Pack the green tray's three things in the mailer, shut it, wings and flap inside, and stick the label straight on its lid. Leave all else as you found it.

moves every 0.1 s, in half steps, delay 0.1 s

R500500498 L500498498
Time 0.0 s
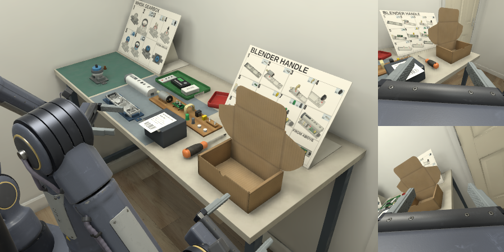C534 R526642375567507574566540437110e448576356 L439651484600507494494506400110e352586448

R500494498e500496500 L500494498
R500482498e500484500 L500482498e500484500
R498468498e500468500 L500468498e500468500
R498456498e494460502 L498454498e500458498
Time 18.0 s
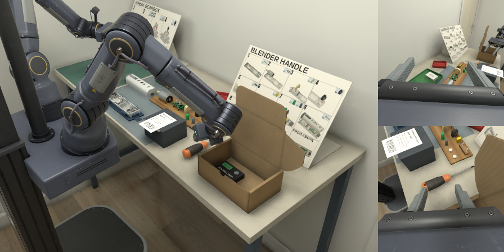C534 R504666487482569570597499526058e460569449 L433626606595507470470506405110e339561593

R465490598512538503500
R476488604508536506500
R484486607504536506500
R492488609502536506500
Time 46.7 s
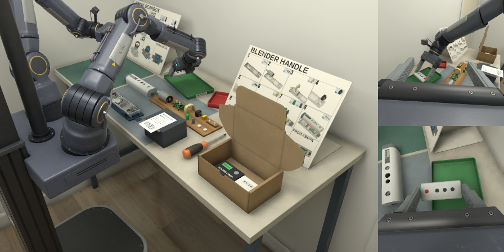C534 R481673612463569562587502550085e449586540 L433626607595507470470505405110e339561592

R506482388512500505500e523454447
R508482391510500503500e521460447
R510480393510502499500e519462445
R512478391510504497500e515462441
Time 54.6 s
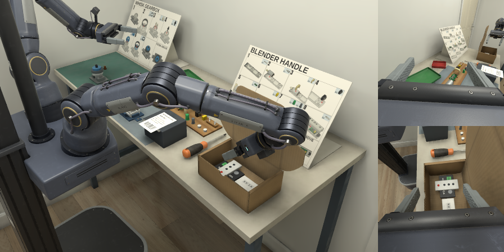C534 R530656448456571555578501562091e483599437 L434626604595507470470505405110e341561590

B490473498
B487466497
B484460496
B482454495
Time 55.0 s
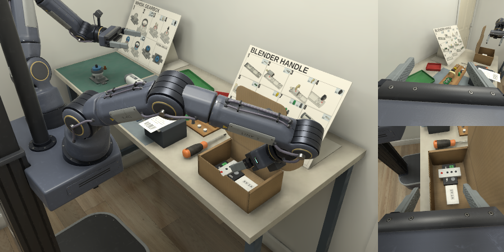C534 R536656433457571555579501561091e488599422 L441626589595507469469505405110e347561576

B481450495
B479445495
B477442495
B475438494
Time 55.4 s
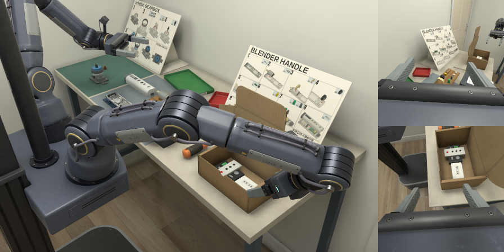C534 R544657407457571556580501560091e497599398 L452626565594507468467505406110e358561554

B475435494
B475434494
B474433494
B474434494
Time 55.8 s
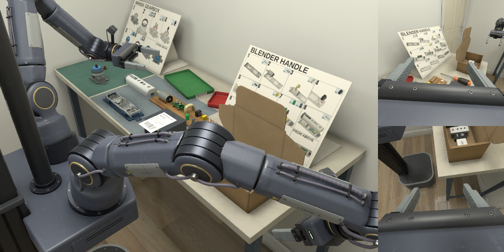C534 R555657376458571557581501559091e506599367 L466626535594507466466506406110e371561526

B473432493
B474434493
B475437494
B476440495
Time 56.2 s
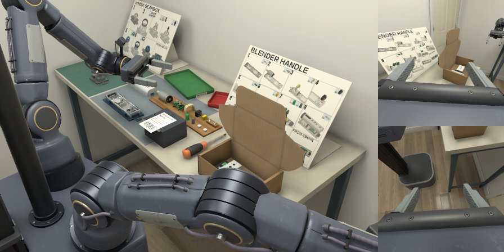C534 R564657343459571558582501557091e516599336 L478626504593507464464506407110e383561497

B477442495
R498498500 B479445495
B481451495
B483455496
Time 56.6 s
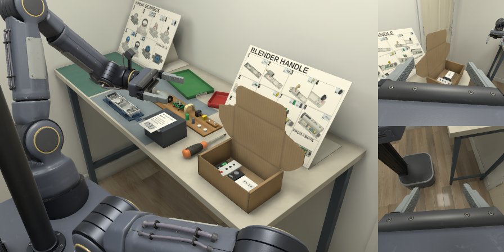C534 R572657317460571558583501556091e523599310 L488626479593507463462506408110e393561473

B485462496
B487468497
B489473497
B493480498
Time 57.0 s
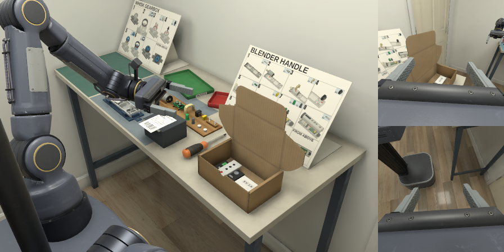C534 R576657301461571559583501555091e527599294 L494626464592507462462506408110e399561459

B495487499
B498493500
hold
hold
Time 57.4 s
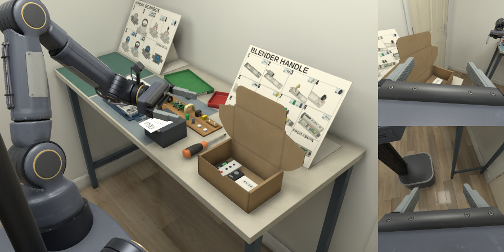C534 R577657297461571559584501555091e529599290 L495626460592507462461506408110e401561455

hold
hold
hold
hold
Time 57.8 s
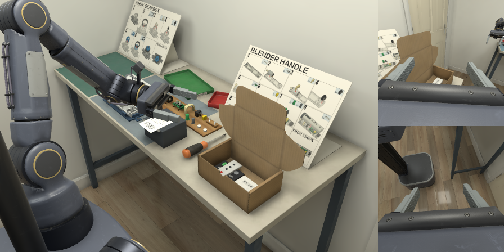C534 R577657297461571559584501555091e529599290 L495626460592507462461506408110e400561455

hold
R495492524504500502460 L494498504504496508460
R493484552508500506460 L490498507507492516460
R490478575510498507460 L484496505509486522460
R491474589515498509500 L480494503510480528500
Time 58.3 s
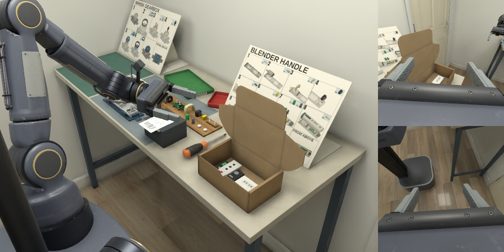C534 R577655304459568561583501555091e528596292 L494626461593516466465506407110e396558449

R489472595515498509500 L476492497510478530460
R489472595512500507460 L474490495510478530460
R489474595510500507460 L472490496508478530460
R487474597510498507473 L472488496506476532461
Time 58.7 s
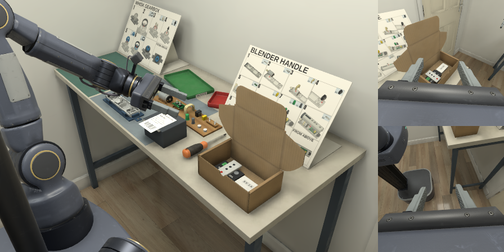C534 R575650324454559567583501556051e528590297 L490624460591538483479506402058e383555434

R489476595508498506500 L472490496504476530500
R489474593508498504500 L472488498502476530500
R489476593508498504500 L472490500500478530500
R489476593506500504500 L472492502500480532500
